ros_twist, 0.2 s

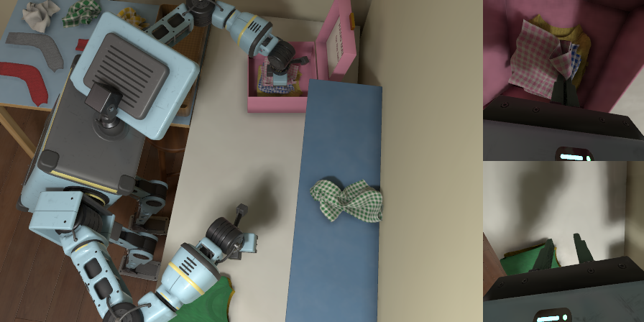R 517 -227 993, 20 17 -96, 98 0 21, 39. L 555 440 860, -1 18 -98, 12 -98 -18, 3. Base. Camera 578 -639 2399, -7 43 -90, 99 13 -1

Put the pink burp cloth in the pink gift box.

right_twist: {linear: {x: 0.000, y: 0.000, z: 0.000}, angular: {x: 0.00, y: 0.00, z: 0.00}}
right_gripper: {position: 0.039}
left_twist: {linear: {x: 0.000, y: -0.021, z: -0.010}, angular: {x: -0.02, y: 0.00, z: 0.00}}
left_gripper: {position: 0.010}
cmd_vel: {linear: {x: 0.000, y: 0.000}, angular: {z: 0.00}}
